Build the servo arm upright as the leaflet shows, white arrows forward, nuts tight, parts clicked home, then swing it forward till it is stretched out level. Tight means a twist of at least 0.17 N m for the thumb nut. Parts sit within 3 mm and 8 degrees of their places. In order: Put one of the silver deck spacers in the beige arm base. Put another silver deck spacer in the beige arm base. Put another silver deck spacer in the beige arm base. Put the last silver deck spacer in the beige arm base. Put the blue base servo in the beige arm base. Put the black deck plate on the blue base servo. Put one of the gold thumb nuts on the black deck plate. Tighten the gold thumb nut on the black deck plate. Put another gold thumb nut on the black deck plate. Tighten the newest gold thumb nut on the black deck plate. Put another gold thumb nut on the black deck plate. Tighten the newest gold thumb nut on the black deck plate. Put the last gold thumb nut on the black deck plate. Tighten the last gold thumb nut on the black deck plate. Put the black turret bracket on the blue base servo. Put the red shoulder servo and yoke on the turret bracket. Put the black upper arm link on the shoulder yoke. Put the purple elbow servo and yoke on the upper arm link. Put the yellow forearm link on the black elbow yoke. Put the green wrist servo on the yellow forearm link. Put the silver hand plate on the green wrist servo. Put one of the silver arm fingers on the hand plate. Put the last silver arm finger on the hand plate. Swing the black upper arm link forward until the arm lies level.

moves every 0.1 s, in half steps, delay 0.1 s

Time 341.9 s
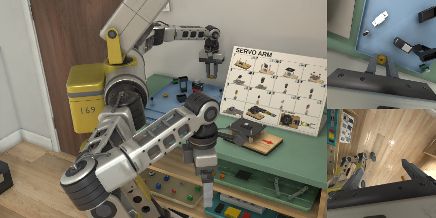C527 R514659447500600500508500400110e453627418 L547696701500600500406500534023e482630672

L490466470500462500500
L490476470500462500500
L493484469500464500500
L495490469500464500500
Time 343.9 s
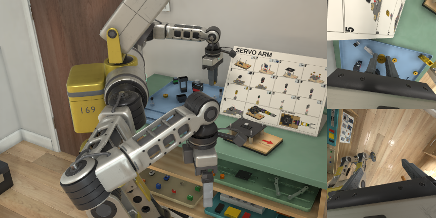C527 R514659447500600500508500400110e453627418 L545688661500600500453500412023e474627675

L507498455500462500500
L509498455500464500500
L509498455500464500500
L509498453500464500500
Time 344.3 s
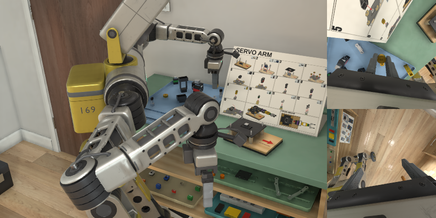C527 R514659447500600500508500400110e453627418 L547687651500600500480500402023e478627674

L509498453500462500500
L511498453500462500500
L511498451500464500500
L512496449500464500500
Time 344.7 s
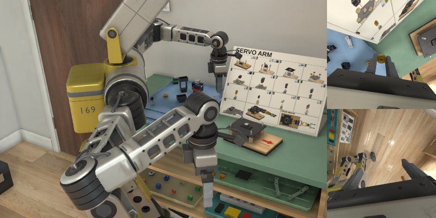C527 R514659447500600500508500400110e453627418 L549687640500600500508500400023e485628672

L514496449500462500500
L516498450498462500500e537494485
L516498448498464500500
L516496448500464500500
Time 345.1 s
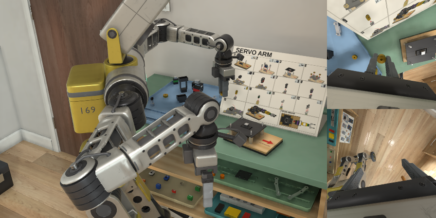C527 R514659447500600500508500400110e453628418 L553686629500600500536500407023e492627668

L516498448500464500500
L516498446500462500500
L518498444500462500500
L518498444500464500500
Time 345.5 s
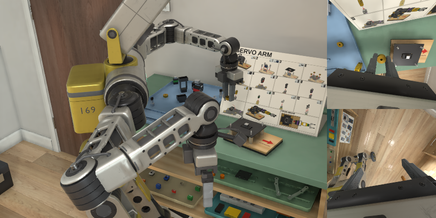C527 R514659447500600500508500400110e453627418 L556686616500600500561500421023e501627663

L518498444500464500500
L520498444500462500500
L523500443500462500500
L521502440498464500500
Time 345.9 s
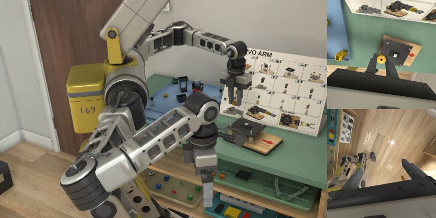C527 R514659447500600500508500400110e453627418 L560685606500600500579500438023e508627658

L523504441498464500500
L523504441500464500500
L525506439500464498500e540496449
L525508441500464498500
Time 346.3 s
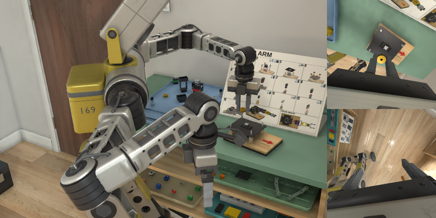C527 R514659447500600500508500400110e453627418 L566687590500600500594500466023e520628645

L522506447500466500500
L517508456500474500500
L513510470500482500500
L507512483498490500500
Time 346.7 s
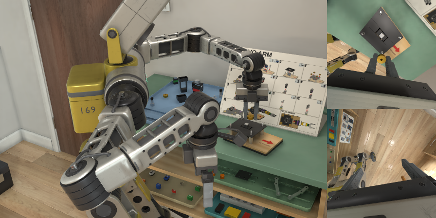C527 R514659447500600500508500400110e453627418 L570689581500600500599500486023e525629636

L503514494
L500512500500498498500
L500506500
L500502500500500500500
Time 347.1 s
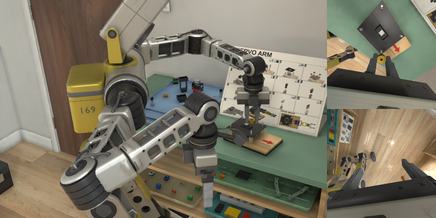C527 R514659447500600500508500400110e453627418 L571691580501600500599499488023e525630636

hold
hold
hold
L500510500
L500522500500502500500
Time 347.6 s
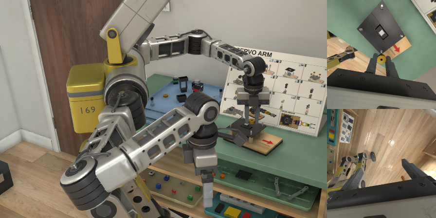C527 R514659447500600500508500400110e453627418 L571692580500600500599500488023e525631636

L500528502
L500528502
L500526502
L500520500
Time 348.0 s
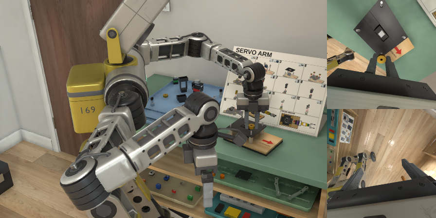C527 R514659447500600500508500400110e453627418 L571698580500600500599500487023e525634636

L500516500
L500512500
L500508500
L500502500502500500500
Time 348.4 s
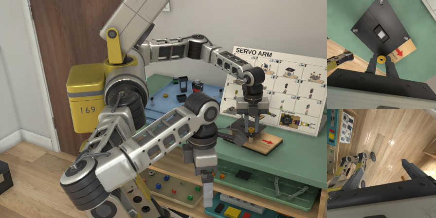C527 R514659447500600500508500400110e453627418 L571701580500600500599500487023e525635635

hold
hold
L500504500
L500508500
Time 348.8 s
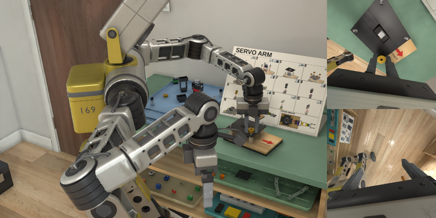C527 R514659447500600500508500400110e453627418 L571701580500600500599500487023e525635635

L500510500
L500508500500504500500
L500504500500526500500
L500502500500552500500
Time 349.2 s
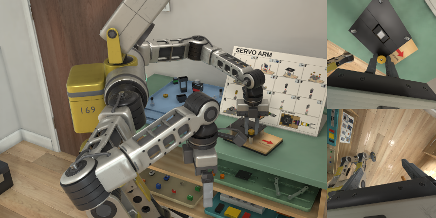C527 R514659447500600500508500400110e453627418 L571703580500600500598500479023e525636635

L500502500500578500500
L500502500500596500500
L500502500500604500500
L500502500500606500500
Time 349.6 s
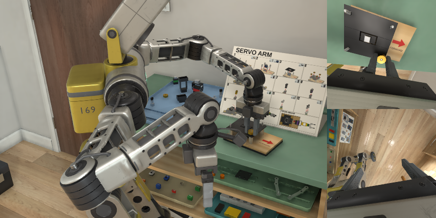C527 R514659447500600500508500400110e453627418 L571703580500600500562500422023e525635635

L500502502500606500500
L500502502500608500500
L500502502500608500500
L500502502500606500500
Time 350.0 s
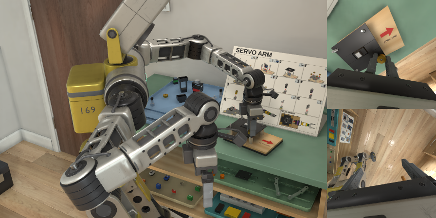C527 R514659447500600500508500400110e453627418 L571703580500600500485500401023e525635635

L500502502500606500500e502492498
L500504502500606500500
L500502502500606500500
L500502502500606500500
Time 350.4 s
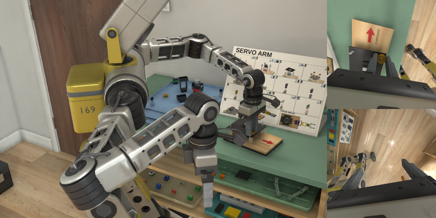C527 R514659447500600500508500400110e453627418 L571703580500600500418500443023e526634635

L500502502500606500500
L500502502500606500500
L500502502500606500500
L500504502500608500500
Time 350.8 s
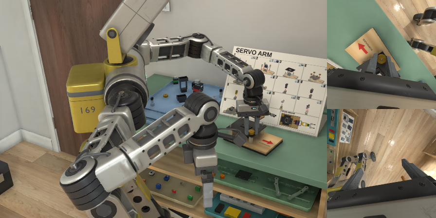C527 R514659447500600500508500400110e453627418 L571703580500600499402500521023e526633635

L500502502500608500500
L502502502500606500500
L502502502500606500500
L502502502500606498500
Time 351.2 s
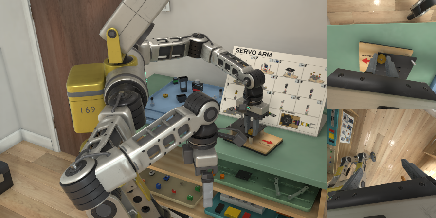C527 R514659447500600500508500400110e453627418 L571703580500600499449500586023e526633635

L502504502500606498500e502492498
L502504502500606500500
L502502502500606500500
L502502502500602500500
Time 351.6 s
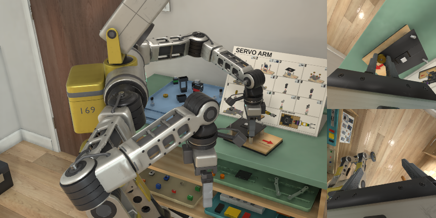C527 R514659447500600500508500400110e453627418 L571703580500600500527500596023e526632634

L502502502500576500500
L502502500500544500500
L502502500500520500500
L502502500500506500515
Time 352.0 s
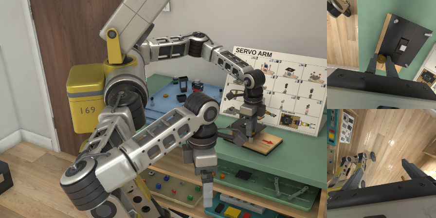C527 R514659447500600500508500400110e453627418 L571703580499600500563500578023e526632634

L502502500500500500509
L500502500
hold
L500500500500496500500
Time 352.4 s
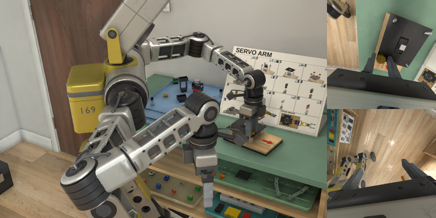C527 R514659447500600500508500400110e453627418 L571703580499600500563500578032e526632634

L500498498500474500500
L500498498500448500500
L500498498500424500500
L500500500500406500500
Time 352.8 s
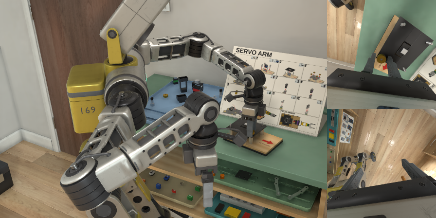C527 R514659447500600500508500400110e453627418 L571703580499600500539500592032e526632634

L500500500500398500500
L500500500500398500500
L500500500500398500500
L500500500500396500500e500498500
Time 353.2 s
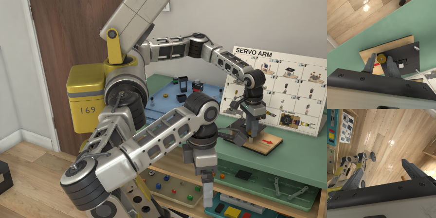C527 R514659447500600500508500400110e453627418 L571703580500600500454500589032e526633634

L500500500500396500500
L500500500500398500500
L500502500500398500500
L500500500500396500500
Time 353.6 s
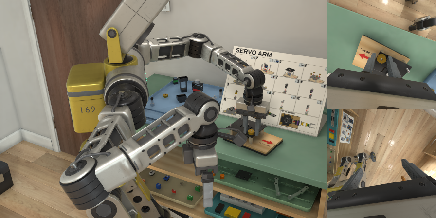C527 R514659447500600500508500400110e453627418 L571703580500600500408500539032e526633635

L500498500500396500500
L500500500500398500500e502496498
L500500500500398500500
L500498498500396500500
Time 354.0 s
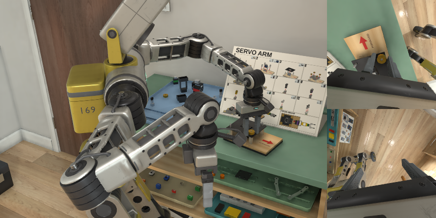C527 R514659447500600500508500400110e453628418 L571703580500600500412500453032e526633635

L500500500500396500500
L500502500500398500500
L500500500500398500500
L500500500500396500500
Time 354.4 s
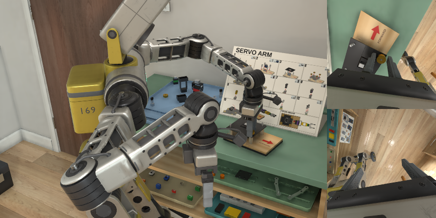C527 R514659447500600500508500400110e453628418 L571703580500600500471500404032e526634635

L500500502502396500500
L500500502502398500500
L500500500500398500500
L500500498498396500500
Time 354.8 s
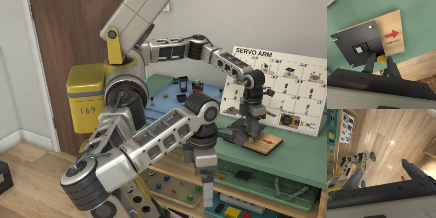C527 R514659447500600500508500400110e453628418 L571703580500600500548500412032e526635635

L500500500500396500500e500498500
L500500500500398500500
L500500500500398500500
L498502500500402500500
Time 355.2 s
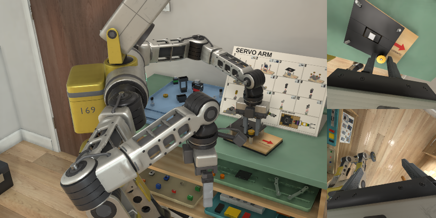C527 R514659447500600500508500400110e453628418 L571703580500600500596500472032e525636635

L500500500500426500500
L500500500500456500500
L500500500500480500500
hold
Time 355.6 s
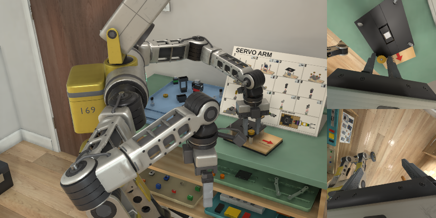C527 R514659447500600500508500400110e453628418 L571703580500600500599500511032e525636635

hold
L500500500500500500483
hold
hold
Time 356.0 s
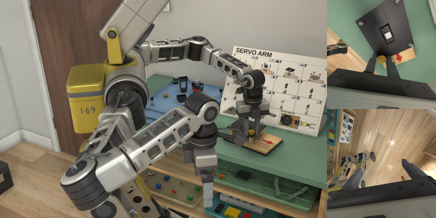C527 R514659447500600500508500400110e453628418 L571703580500600500599500511023e525636635

hold
L500500500500504500500
L500500500500526500500
L500500500500552500500
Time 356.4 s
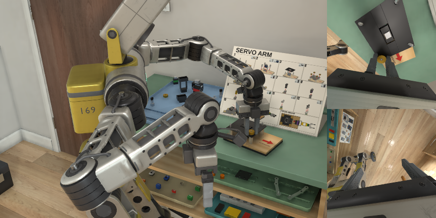C527 R514659447500600500508500400110e453628418 L571703580500600500600500507023e525636635

L500500500500576500500
L500500500500594500500
L500500500500602500500
L500500500500604500500
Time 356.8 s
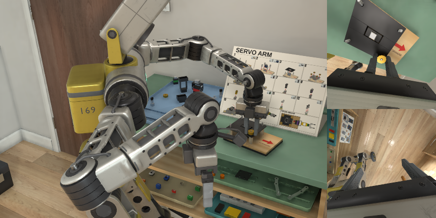C527 R514659447500600500508500400110e453628418 L571703580500600500580500440023e525636635

L502500500500602500500
L502500500500602500500e502490498
L502500500500604500500
L502500500500604500500
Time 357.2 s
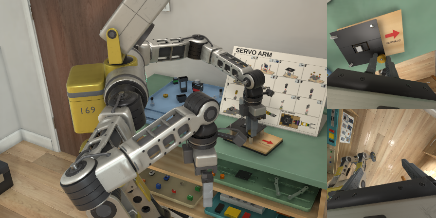C527 R514659447500600500508500400110e453628418 L571703580500600500513500401023e526634635

L502500500500602500500
L502500500500602498500
L502500500500604498500
L502500500500604500500
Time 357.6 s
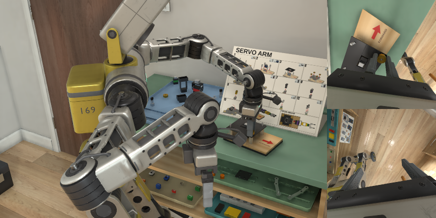C527 R514659447500600500508500400110e453628418 L571703580500600500447500415023e526634635

L502500498500604500500
L502500498500604500500
L500500498500602500500
L500500498500602500500
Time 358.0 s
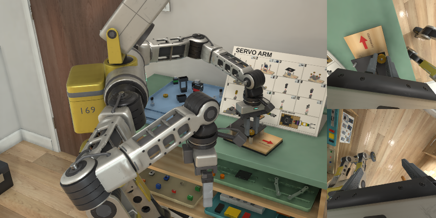C527 R514659447500600500508500400110e453628418 L571703580500600500401500488023e526634634

L500500498498604500500
L500500498498604500500e502492498
L500500498500604500500
L500500498500604500500
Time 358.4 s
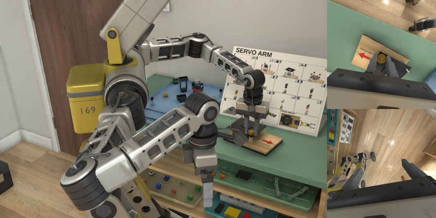C527 R514659447500600500508500400110e453628418 L571703580500600500422500562023e526632634

L500500498500602500500
L500500500500602500500
L500500500500604500500
L500500500500604500500
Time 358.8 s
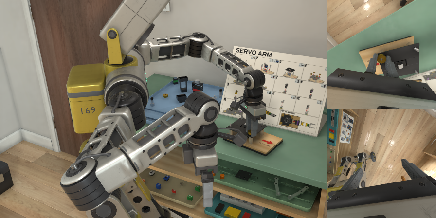C527 R514659447500600500508500400110e453628418 L571703580500600500489500599023e526632634

L500500500500604500500
L500500500500598500500
L500500500500572500500
L500500500500544500500
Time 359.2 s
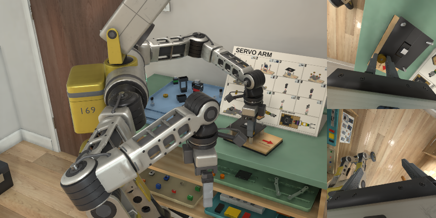C527 R514659447500600500508500400110e453628418 L571703580500600500555500583023e526632634

L500500500500520500500
L500500500500506500515
L500500500500500500509
hold
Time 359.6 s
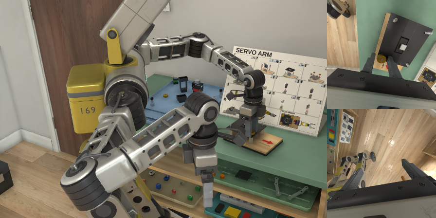C527 R514659447500600500508500400110e453628418 L571703580500600500563500578037e526632634

hold
L500500500500496500500
L500500500500476500500
L500500500500450500500
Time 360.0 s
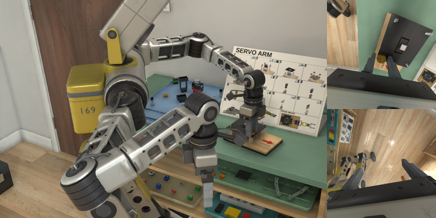C527 R514659447500600500508500400110e453628418 L571703580500600500556500583032e526632634

L500500500500424500500e500494500
L500500500500406500500
L500500500500398500500
L500500500500396500500
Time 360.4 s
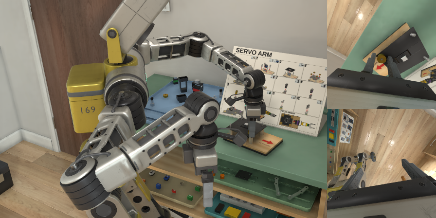C527 R514659447500600500508500400110e453627418 L571703580500600500492500600032e526632634

L500500500500396500500
L500500500500398500500
L500500500500398500500
L500500500500396500500
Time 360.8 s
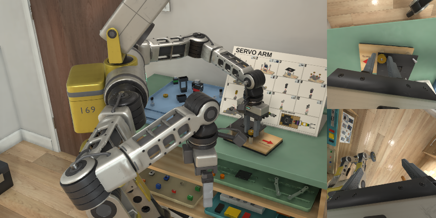C527 R514659447500600500508500400110e453627418 L571703580500600500424500565032e526633634

L500500500500396500500
L500500500500398500500
L500500500500398500500e497496504
L500500500500396498500
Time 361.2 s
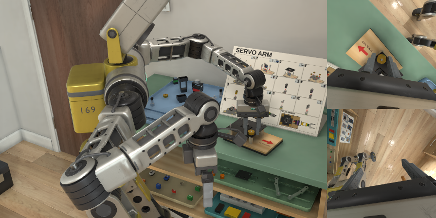C527 R514658447500600500508500400110e453627418 L571703580500600500400500491032e526633634

L500500500500396498500
L500500500500398500500
L500500500500398500500
L500500500500396500500
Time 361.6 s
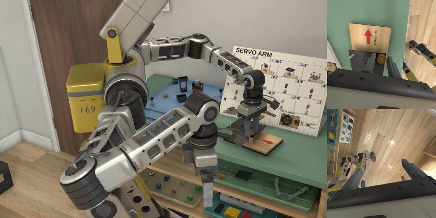C527 R514659447500600500508500400110e453627418 L571703580500600500436500423032e526634634

L500500500500396500500
L500500500500398500500
L498500500500398500500e500496502
L500500500500396500500
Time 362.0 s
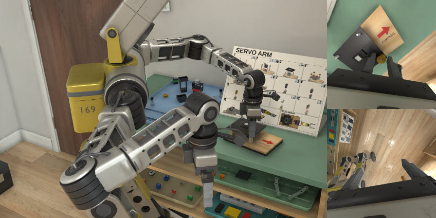C527 R514659447500600500508500400110e453627418 L571703580500600500510500401032e526634634

L500500500500396500500
L500500500500398500500
L500500500500398500500
L500500500500396500500
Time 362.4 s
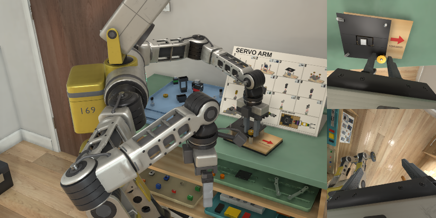C527 R514659447500600500508500400110e453628418 L571703580500600500578500437032e526635635

L500500500500396500500
L500500500500402500500
L500500500500428500500
L500500500500456500500
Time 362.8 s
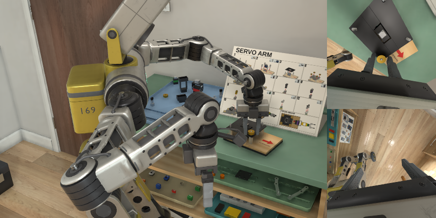C527 R514659447500600500508500400110e453628418 L571703580500600500600500502032e525636635

L500500500500480500500
hold
hold
L500500500500500500483
hold
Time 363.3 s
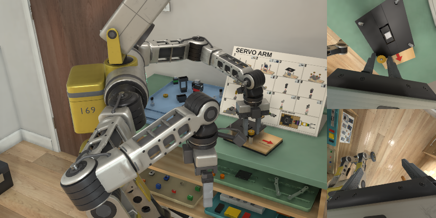C527 R514659447500600500508500400110e453628418 L571703580500600500599500511032e525637635

hold
hold
L500500500500504500500
L500500500500526500500
